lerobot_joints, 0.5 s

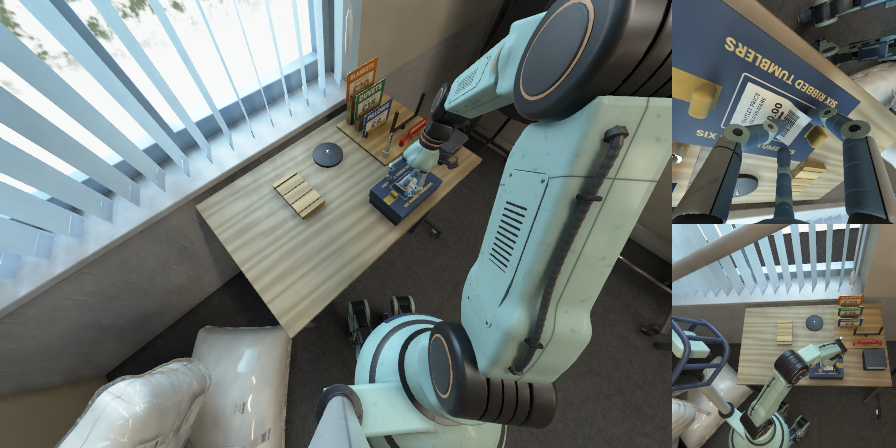R joints 10 28 101 14 53 -149, 429 -41 100, -17 20 -97, -60 76 26, 40, tips 0 -7 144, 29 22 149, -36 21 147. Torso joints 226. Base. Camera 35 206 690, 42 -3 -91, -7 -100 0
{"j1.pos": 10.4, "j2.pos": 28.4, "j3.pos": 101.4, "j4.pos": 14.0, "j5.pos": 53.2, "j6.pos": -148.5, "grip.pos": 28, "thumb_x.pos": 0.0, "thumb_y.pos": -6.5, "thumb_z.pos": 144.5, "index_x.pos": 29.5, "index_y.pos": 21.8, "index_z.pos": 148.6, "middle_x.pos": -36.0, "middle_y.pos": 20.6, "middle_z.pos": 147.2, "t1.pos": 225.6, "forward.pos": 0.0, "left.pos": 0.0, "turn_left.pos": 0.0}

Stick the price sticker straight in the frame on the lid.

{"j1.pos": 10.4, "j2.pos": 28.3, "j3.pos": 101.4, "j4.pos": 14.0, "j5.pos": 53.3, "j6.pos": -148.5, "grip.pos": 34, "thumb_x.pos": 0.0, "thumb_y.pos": -22.5, "thumb_z.pos": 146.5, "index_x.pos": 28.5, "index_y.pos": 16.3, "index_z.pos": 146.1, "middle_x.pos": -28.9, "middle_y.pos": 16.6, "middle_z.pos": 146.6, "t1.pos": 225.6, "forward.pos": 0.2, "left.pos": 0.0, "turn_left.pos": 0.0}
